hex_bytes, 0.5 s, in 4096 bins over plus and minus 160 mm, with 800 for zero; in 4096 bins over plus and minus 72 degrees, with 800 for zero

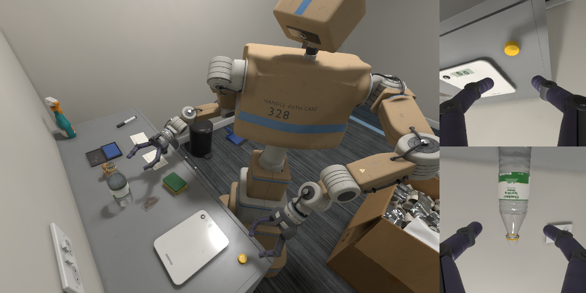R -280 592 554, -55 18 -82, 83 -2 -56, 80, tips 0 -48 146, 0 49 146. L 166 635 268, -54 82 -21, 35 -1 -94, 49, tips 0 33 146, 0 -33 146. Camera 740, 5 66 75, 100 -7 0

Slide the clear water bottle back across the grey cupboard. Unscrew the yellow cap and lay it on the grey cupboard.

8027FB7C98008008005CD8008008008008008007EF8027C88008008009E0800800800800800800
